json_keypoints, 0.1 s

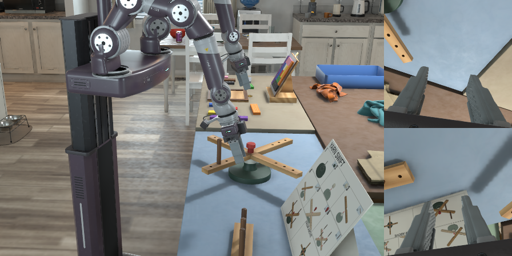R 493 -148 205, 31 3 -95, -10 99 0, 38. L 387 378 309, 27 16 -95, -50 87 0, 54. Base. Camera 784 -1507 808, -30 89 -34, 95 32 0
{"right": {"points": [455.3, -151.3, 319.1, 495.9, -176.8, 205.3, 490.1, -118.7, 205.1]}, "left": {"points": [355.0, 358.8, 422.7, 369.0, 410.2, 308.9, 405.9, 345.7, 308.6]}, "base": [0.0, 0.0, 0.000]}

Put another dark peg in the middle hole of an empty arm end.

{"right": {"points": [467.7, -199.3, 299.0, 505.8, -229.9, 185.6, 506.6, -171.5, 185.1]}, "left": {"points": [355.2, 359.0, 422.6, 369.1, 410.5, 308.9, 406.0, 346.0, 308.5]}, "base": [0.1, 0.0, 0.000]}
